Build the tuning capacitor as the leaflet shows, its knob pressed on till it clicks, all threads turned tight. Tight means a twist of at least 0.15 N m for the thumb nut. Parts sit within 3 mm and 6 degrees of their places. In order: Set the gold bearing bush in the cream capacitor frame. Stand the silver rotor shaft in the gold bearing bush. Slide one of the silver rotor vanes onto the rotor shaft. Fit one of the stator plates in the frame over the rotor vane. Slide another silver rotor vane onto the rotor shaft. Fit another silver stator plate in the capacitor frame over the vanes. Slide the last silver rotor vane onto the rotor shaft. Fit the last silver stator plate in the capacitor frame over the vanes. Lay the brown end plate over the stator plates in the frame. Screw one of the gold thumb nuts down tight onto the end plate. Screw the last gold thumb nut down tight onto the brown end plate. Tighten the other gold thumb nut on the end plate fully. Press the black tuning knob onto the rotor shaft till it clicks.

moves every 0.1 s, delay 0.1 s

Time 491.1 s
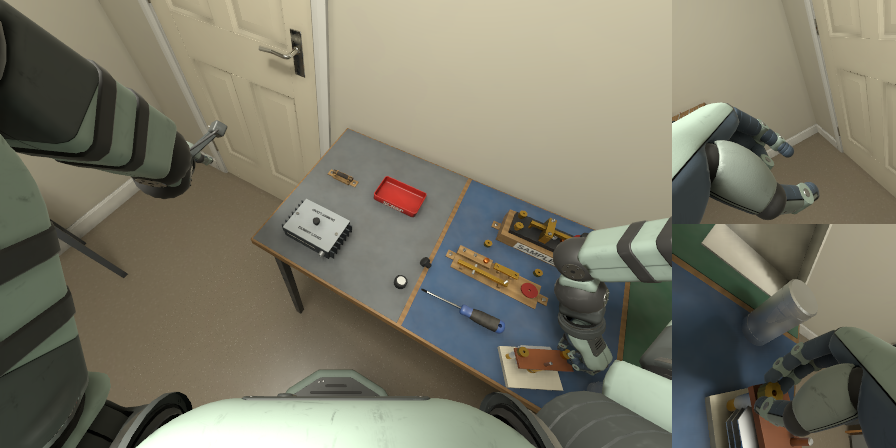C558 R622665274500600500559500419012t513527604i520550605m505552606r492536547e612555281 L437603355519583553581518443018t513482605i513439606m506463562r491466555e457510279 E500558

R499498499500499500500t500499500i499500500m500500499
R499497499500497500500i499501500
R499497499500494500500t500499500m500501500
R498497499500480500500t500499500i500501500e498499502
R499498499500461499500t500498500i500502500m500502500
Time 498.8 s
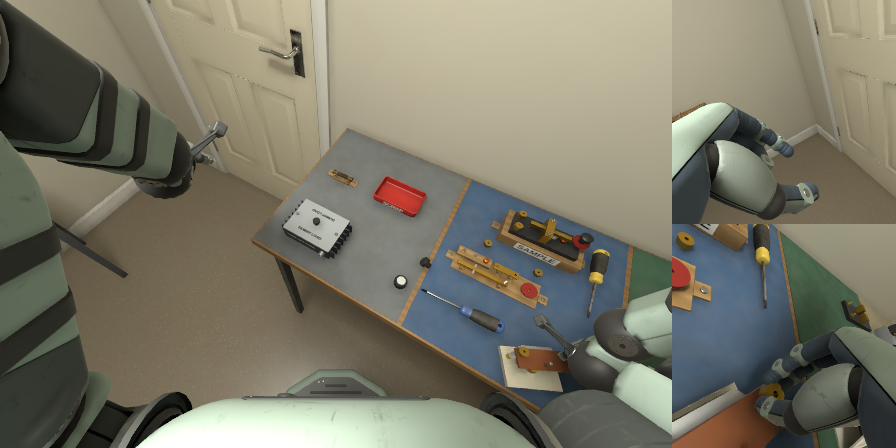C558 R621665274500600501597500525011t513527604i520549606m505552606r492536547e615553277 L437603355519583553581518443018t513482605i513439606m506463562r491466555e457510279 E500558

R499499500500535500500
R499499500499541500500
R499499499499548500500
R499499499500553501500
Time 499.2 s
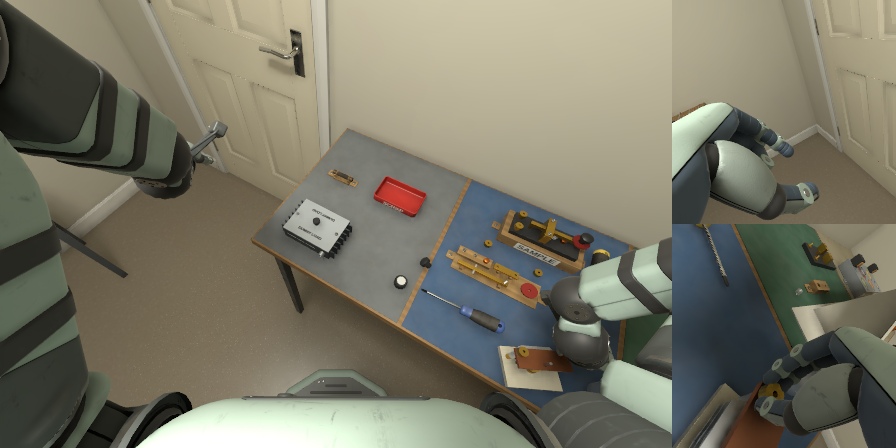C558 R622665274500600500596500473011t513527604i520549606m505552606r492536547e610555284 L437603355519583553581518443018t513482605i513439606m506463562r491466555e457510279 E500558

R499499499500555501500
R498499499500542501500t501513496i499492497m499491496
R498499499500521500500t501514495m499490496
Rt500510497i499494498m500493497
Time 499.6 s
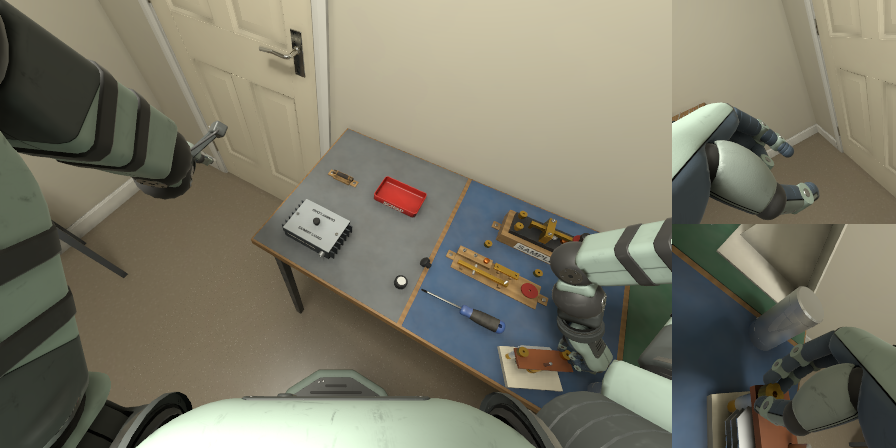C558 R622665274500600500560500420011t514527604i520549606m505552606r492536547e612555281 L437603355519583553581518443018t513482605i513439606m506463562r491466555e457510279 E500558

Rt500511497m500492497
hold
Rt500506498i499497499m500496498
R499498499500499500500t500501500i501500500m499500500
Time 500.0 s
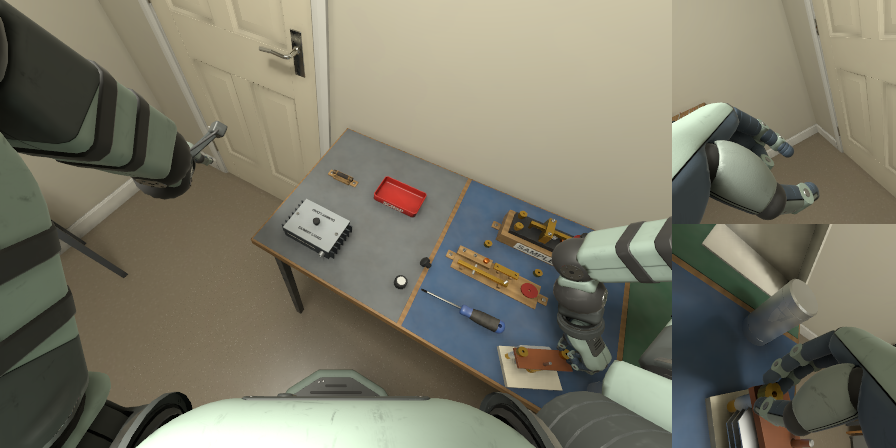C558 R622665274500600500559500419011t513526604i520549606m505552606r492536547e612555282 L437603355519583553581518443018t513482605i513439606m506463562r491466555e457510279 E500558

R499497498500497500500t500499500i500501500m500501500
R499497498500495500500
R499497499500482500500i499501500m500501500
R499498499500463500500t500499500i500502500m500502500
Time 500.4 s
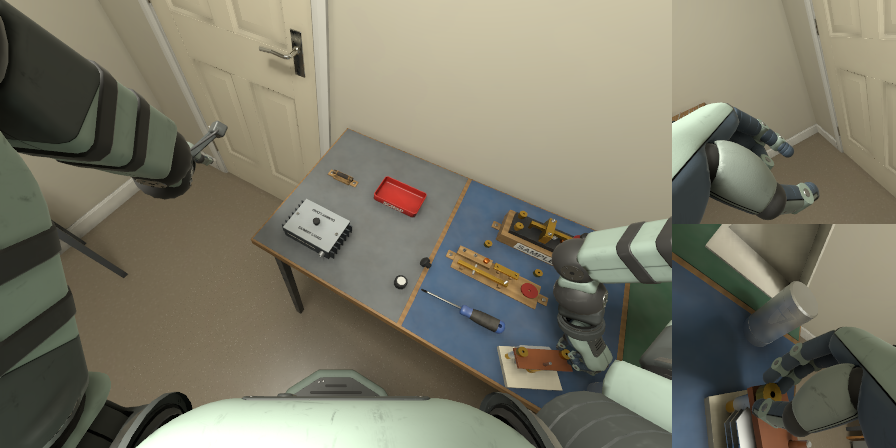C558 R622665274500600500564500423015t514524605i520550606m505553606r492536547e612554282 L437603355519583553581518443018t513482605i513439606m506463562r491466555e457510279 E500558

R499499499500450500500t500495500i500506500m500505500r500500501e495499506
R499499498500445499500t499492499i500509499m500506499r500499504
R499499499500452499500t499494499i500507499r500498505
R499499499500463499500t499498500i500504500r500498506e510499488
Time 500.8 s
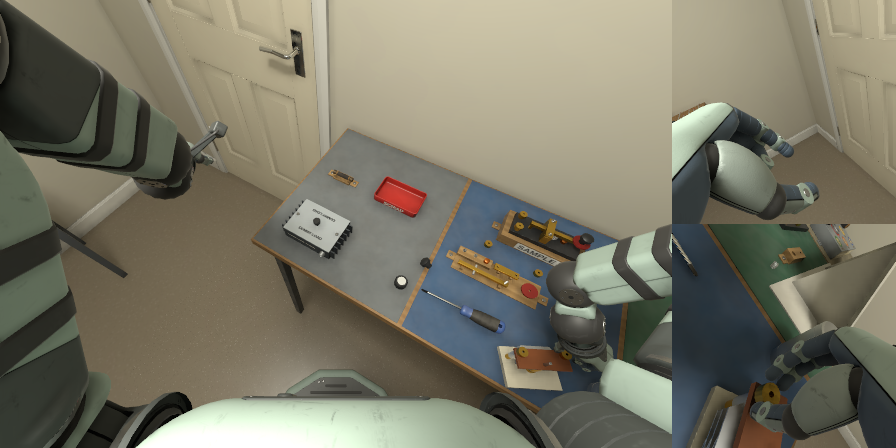C558 R622665273500600500598500482026t513519604i520557605m505558605r492535549e611555283 L437603355519583553581518443018t513482605i513439606m506463562r491466555e458510279 E500558

R499500499500469500500t500501500e511495484
R499500499501472500500r500500503e509489484
R499499499501474500500r500500502
R499498499500478500500t500501500
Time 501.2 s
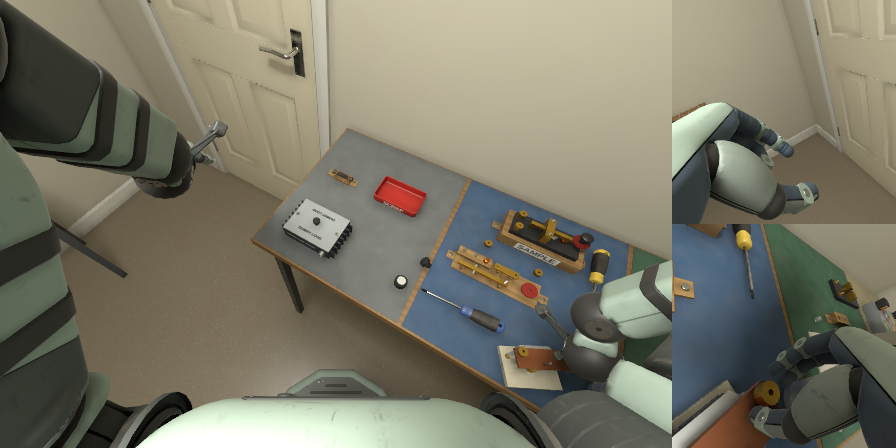C558 R621665273500600500597500525029t513519604i520560606m505560605r492534554e615551276 L437603355519583553581518443018t513482605i513439606m506463562r491466555e457510279 E500558

R498499499500480500500e511493478
R498499500500481500500e513500476
R499499500500480500500
R500499500500479500500
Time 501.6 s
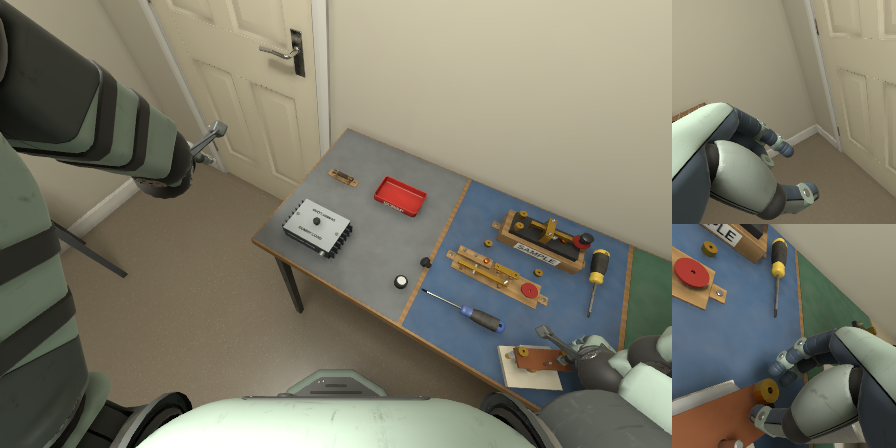C558 R621665273500600499586500551028t513519604i520560606m505560605r492534555e620550268 L437603355519583553581518443018t513482605i513439606m506463562r491466555e457510279 E500558

R499499500501473500500e511513483
R499499501501467500500
R499498500501462499500
R499498499501455499500
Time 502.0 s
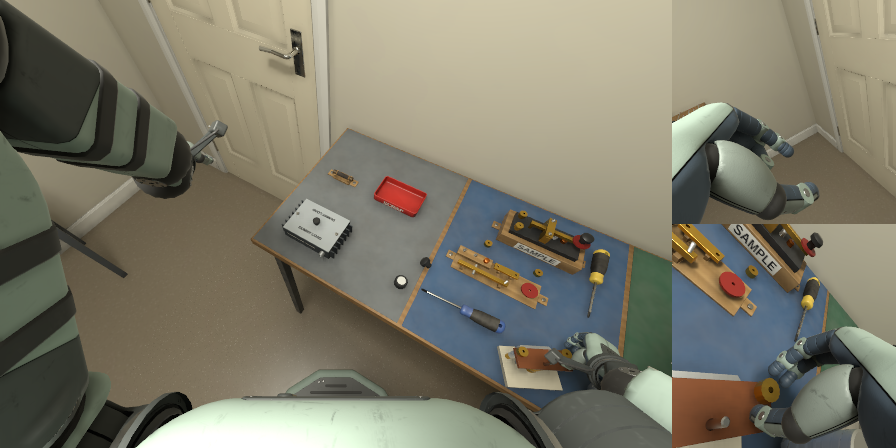C558 R621664273500600499559501581028t513519604i520560606m505560605r492534555e623554262 L437603355519583553581518443018t513482605i513439606m506463562r491466555e457510279 E500558

R499499499501449500500
R499499499500446500500
R499499499500445500500
R498499499500445500500
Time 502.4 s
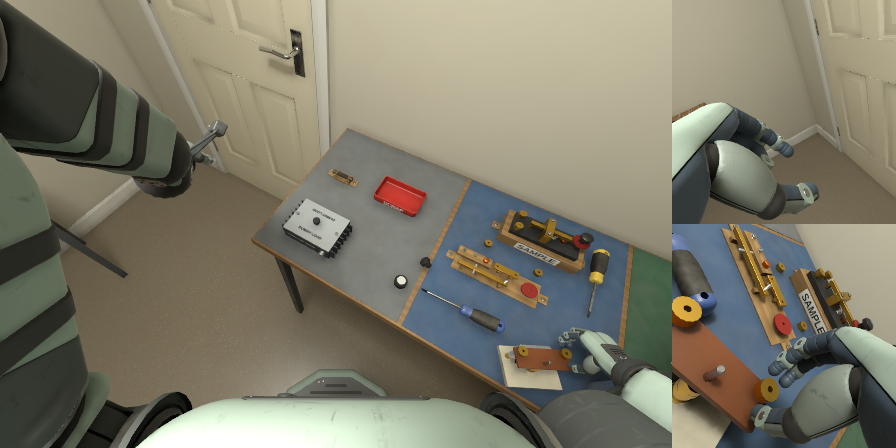C558 R622664273500600500490500600028t513519604i520560606m505560605r492534555e623556264 L437603355519583553581518443018t513482605i513439606m506463562r491466555e457510279 E500558

R498499499500445500500
R499499499499446500500
R499499499499445500500
R499499499499445500500
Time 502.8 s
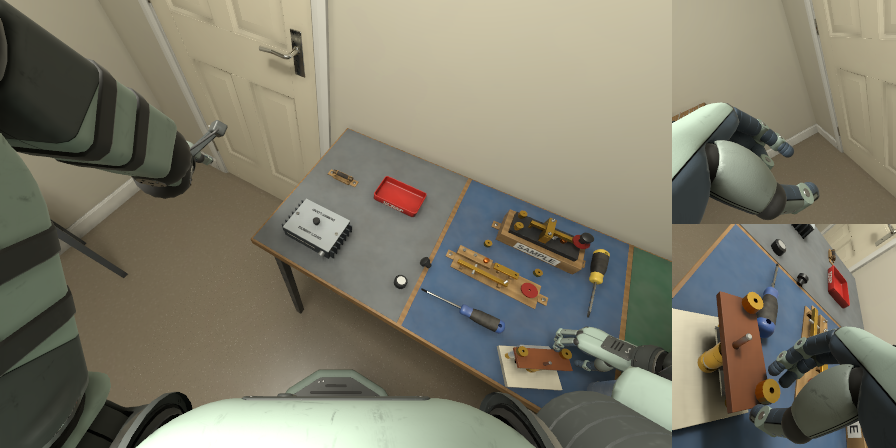C558 R622664273500600500423500563028t513519604i520560606m505560605r492534555e620559271 L437603355519583553581518443018t513482605i513439606m506463562r491466555e457510279 E500558

R499499499500446500500
R499499499500446500500
R499499499500446500500
R499499500500446499500
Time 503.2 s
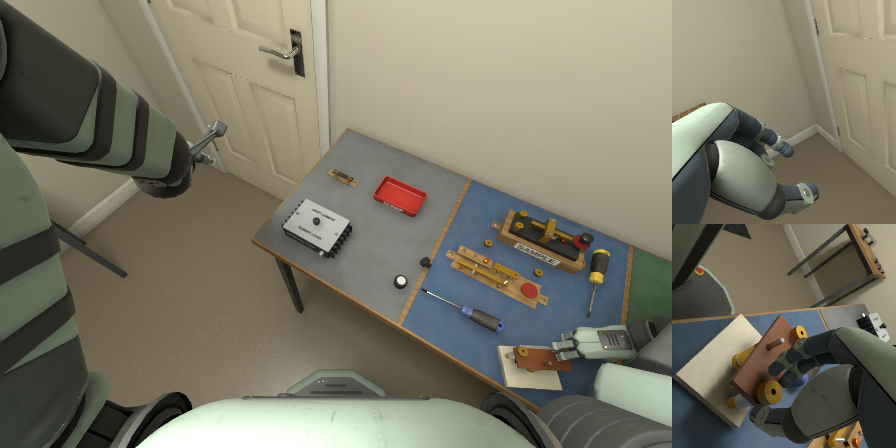C558 R622664273500600500401500490028t513519604i520560606m505560605r492534555e611565285 L437603355519583553581518443018t513482605i513439606m506463562r491466555e457510279 E500558

R499499500500449499500
R498499499500468500500
R499499499500487500500
hold
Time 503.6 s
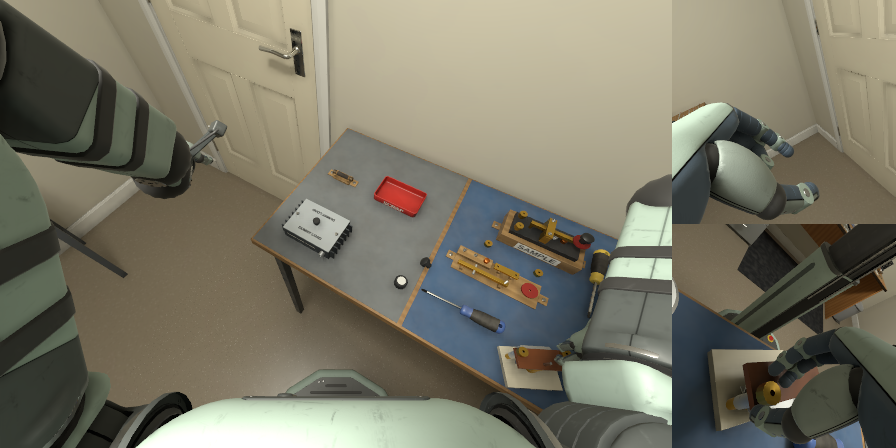C558 R622664273500600500422500437028t513519604i520560606m505560605r492534555e599569296 L437603355519583553581517443018t513482605i513439606m506463562r491466555e458510278 E500558

hold
hold
hold
R497501500t499502500i500497500m500497500
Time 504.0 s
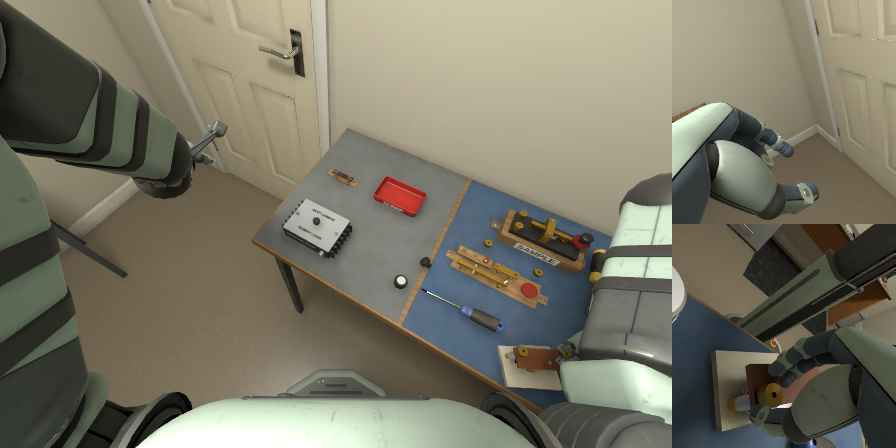C558 R622664273500600500423500436028t513519604i520560606m505560605r492534555e598569297 L437603355519583553581518443018t513482605i513439606m506463562r491466555e457510279 E500558

R497503499t500504499i499496499m500498499
Rt499500500i500498499m500499500
Rt500501500i500498500
Rt501508498i500496499m500496499r500500499
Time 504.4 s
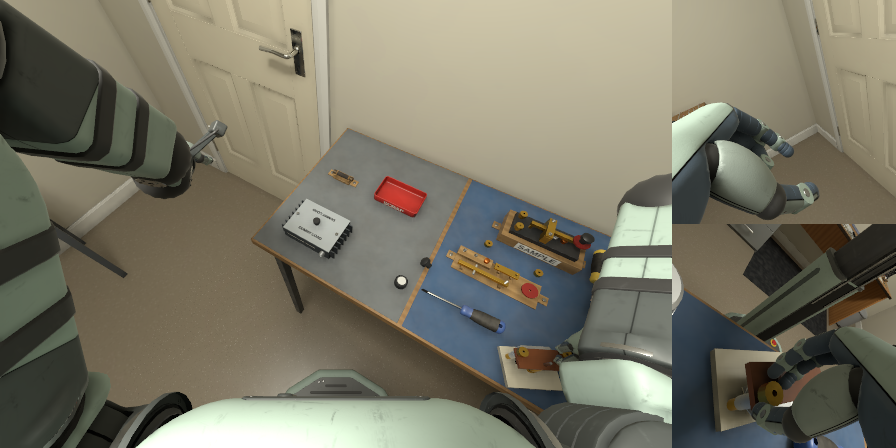C558 R622665273500600500423500437023t513522604i520556605m505558604r492534555e599570297 L437603355519583553581517443018t513482605i513439606m506463562r491466555e457510278 E500558

Rt500499500i500500501m501500500r500500501
Rt500500501i499500500m501500500
Rt500505500i499497500m500498500r500500499
Rt501515496i499492498m499493498r500500497
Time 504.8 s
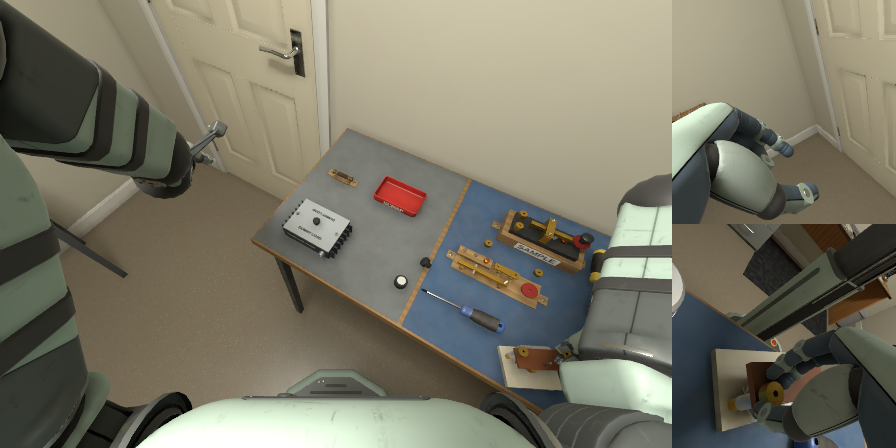C558 R622665273500600500423500437019t513524604i519555605m506556605r492534556e599570297 L437603355519583553581518443018t513482605i513439606m506463562r491466555e457510278 E500558

Rt500499500i501500500m500500501r499500500
Ri501502501m500502501r500500501
Rt500505499i500498500m500499500r500500501
Rt501515496i499493498m500494498r500500498
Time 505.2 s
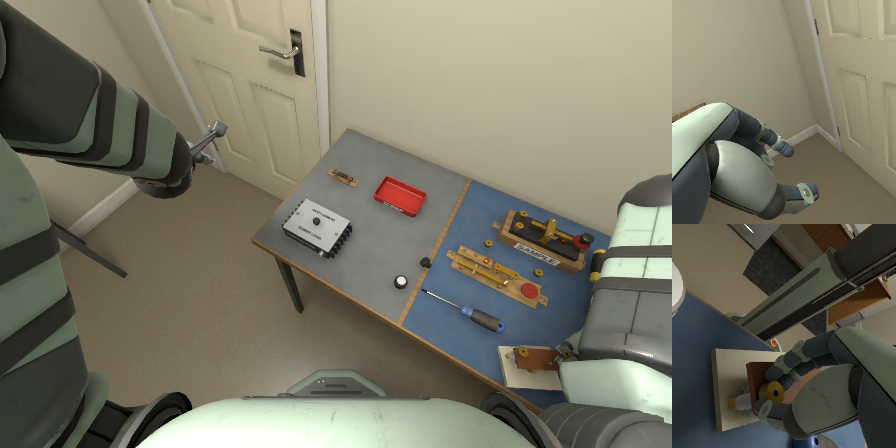C558 R622665273500600500423500437017t513525604i520553605m505555605r492534555e598570297 L437603355519583553581518443018t513482605i513439606m506463562r491466555e457510279 E500558

Rt502520493i499490496m500491496
Ri499492497r500500498
Rt501518493m500492497r500500498
R498499499500501500500r500500498
R498499499500506500500r500500498
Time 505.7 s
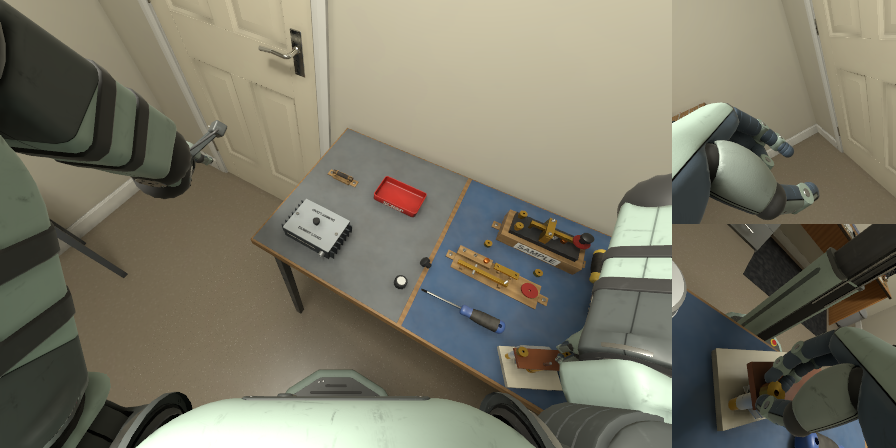C558 R622665273500600500423500437011t514528604i520550604m506553604r491534552e598570297 L437603355519583553581518443018t513482605i513439606m506463562r491466555e457510278 E500558

R498499499500514500500m499492497r500500498
R498499499500530500500
R498499498500545500500r500501498
R498499498501553500500
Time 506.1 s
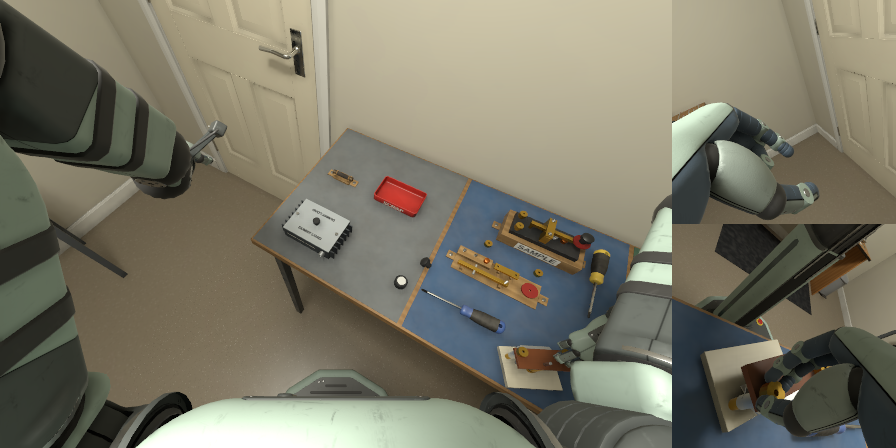C558 R622665273500600500404500471011t513528603i520550604m505553604r491534550e609566287 L437603355519583553581518443018t513482605i513439606m506463562r491466555e457510278 E500558

R498499499501554500500
R498499499501555500500r500501498e526485459
R499500500500554500500
R499500500500553501500
